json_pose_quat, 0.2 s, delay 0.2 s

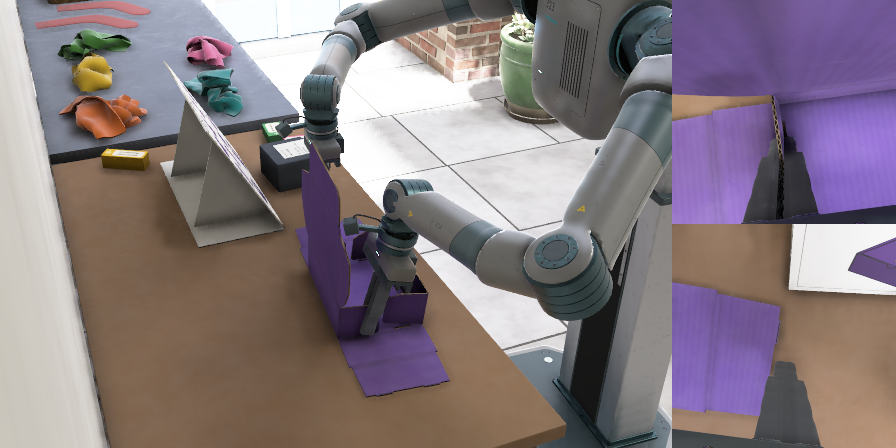R 518 -248 48, 0 0 -100, -2 -100 0, 0. L 552 155 21, 27 -1 -96, -2 -100 0, 2. Base. Camera 937 1271 959, -24 -82 -52, -96 29 -1
{"right": {"position": [0.518, -0.248, 0.048], "rotation": [0.002, -1.000, 0.010, -0.001], "gripper": 0.000}, "left": {"position": [0.552, 0.155, 0.021], "rotation": [0.003, 0.990, -0.011, 0.138], "gripper": 0.002}, "base": [0.000, 0.000, 0.000]}

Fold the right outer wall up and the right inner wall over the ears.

{"right": {"position": [0.513, -0.250, 0.010], "rotation": [0.002, -1.000, 0.017, 0.000]}, "left": {"position": [0.554, 0.156, 0.009], "rotation": [0.003, 0.991, -0.012, 0.130], "gripper": 0.000}}
